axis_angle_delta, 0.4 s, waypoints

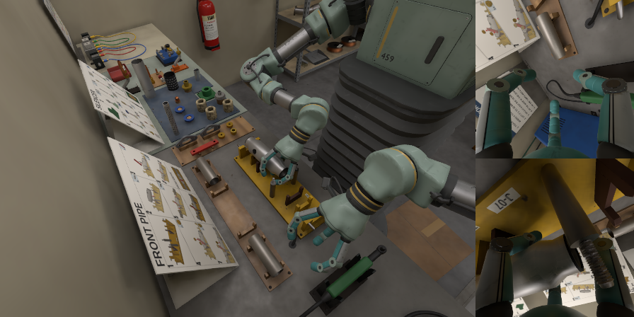R 466 -85 59, 60 0 -80, 69 49 52, 40, tips 0 -32 146, 24 13 146, -21 12 146. L 566 173 165, 57 -7 -82, -82 -5 -57, 68, tips 0 42 147, 36 -21 147, -36 -21 147. Base. Camera 764 256 687, -30 -57 -76, -84 53 -7

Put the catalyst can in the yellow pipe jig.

right position: -0.5 0.2 0.1; rotation: 0.00 0.87 0.49 0.2; gripper: 2.7; thumb: 0.0 0.7 -0.4; index: -1.2 -0.7 -0.6; middle: 1.3 -0.7 -0.6
left position: 0.0 -0.1 0.0; gripper: 6.8; thumb: 0.0 0.0 0.1; index: 0.0 0.0 0.0; middle: 0.0 0.0 0.0
base: 0.0 0.0 0.0
